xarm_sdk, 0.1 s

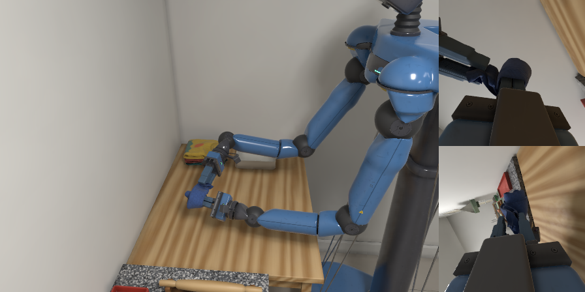R 653 42 187, 32 87 -37, -13 -35 -93, 30. L 671 91 151, 96 -25 11, 26 72 -64, 7. Base. Camera 422 1095 937, 13 -87 -48, -99 -13 -5
right.set_servo_cartesian([652.6, 42.0, 186.6, -111.9, 0.1, -20.0])
right.set_gripper_position(272)
left.set_servo_cartesian([671.4, 91.1, 151.1, -80.6, 49.7, -97.7])
left.set_gripper_position(62)
base.move(0.0, 0.0, 0.0)

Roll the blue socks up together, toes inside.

right.set_servo_cartesian([651.8, 38.1, 187.4, -112.4, 0.0, -20.0])
left.set_servo_cartesian([671.6, 91.2, 150.8, -81.7, 44.5, -99.5])
left.set_gripper_position(52)
base.move(0.0, 0.2, 0.0)
